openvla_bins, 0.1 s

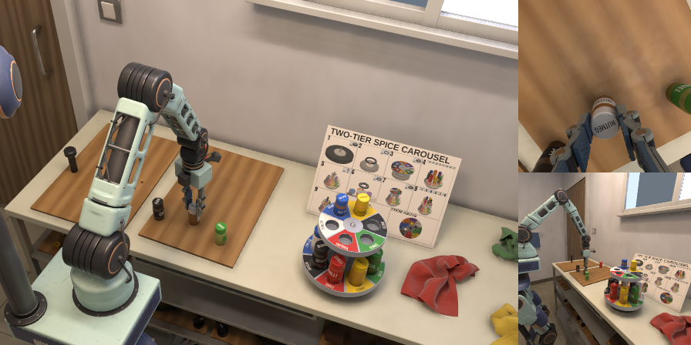R -202 105 1654, -7 73 68, 80 45 -40, 32. Base. Camera 1302, 6 -73 -68

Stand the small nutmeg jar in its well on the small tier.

130 120 120 128 128 128 46 128 128 128
